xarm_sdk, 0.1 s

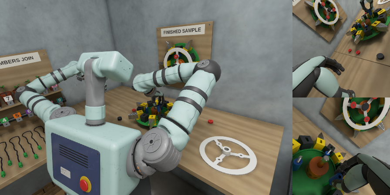R 485 -47 969, 6 4 -100, 91 -41 4, 10, tips 14 26 105, 20 48 106, 6 49 105. L 468 367 1019, -1 -1 -100, -82 57 0, 49, tips 13 -9 104, 20 -70 105, 5 -70 105. Base. Camera -178 -394 1363, 77 49 -41, 49 -87 -11
right.set_servo_cartesian([484.7, -46.7, 968.9, 177.9, -3.2, 66.0])
right.set_gripper_position(102)
right.move_thumb(13.5, 26.4, 104.6)
right.move_index(20.2, 48.0, 106.0)
right.move_middle(5.6, 49.3, 104.9)
left.set_servo_cartesian([468.1, 367.4, 1019.2, 179.9, -0.5, -125.1])
left.set_gripper_position(512)
left.move_thumb(12.8, -8.8, 104.3)
left.move_index(20.0, -69.8, 105.5)
left.move_middle(5.4, -70.0, 105.2)
base.move(0.0, 0.0, 0.0)

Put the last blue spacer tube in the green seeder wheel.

right.set_servo_cartesian([484.8, -46.5, 963.4, 177.9, -3.2, 66.0])
right.set_gripper_position(0)
right.move_thumb(15.6, 38.0, 101.6)
right.move_index(19.0, 40.2, 103.7)
right.move_middle(5.3, 46.1, 103.5)
left.set_servo_cartesian([468.0, 367.6, 1019.1, 179.9, -0.5, -125.1])
left.set_gripper_position(511)
left.move_thumb(12.7, -8.5, 105.2)
left.move_middle(5.5, -70.0, 105.2)
